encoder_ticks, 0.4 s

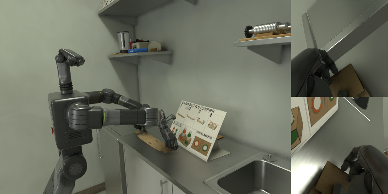R joints 82 10 -102 61 68 -102 142, 546 -136 931, 0 4 -100, 2 -100 -4, 14, tips 17 30 105, 17 73 108, 6 44 72, -10 40 64, -21 39 58. L joints 86 26 -109 72 -110 95 -39, 539 253 931, 0 -4 -100, 1 -100 4, 20, tips 17 -24 107, 16 -74 109, 6 -43 74, -10 -40 66, -21 -39 60. Torso joints 384. Base. Camera -130 -1118 1507, 46 87 -19, 88 -47 -6
2976,2157,889,2739,2819,891,3665,14,17,30,105,17,73,108,6,44,72,-10,40,64,-21,39,58,3028,2340,807,2870,798,3133,1600,20,17,-24,107,16,-74,109,6,-43,74,-10,-40,66,-21,-39,60,384,0,0,2048

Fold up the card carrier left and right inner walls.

2998,2128,905,2732,2828,855,3662,10,17,24,106,17,69,108,6,43,74,-10,40,65,-21,39,59,3054,2318,821,2878,817,3174,1611,16,17,-24,107,17,-68,106,7,-44,75,-10,-40,66,-21,-39,59,384,0,0,2048
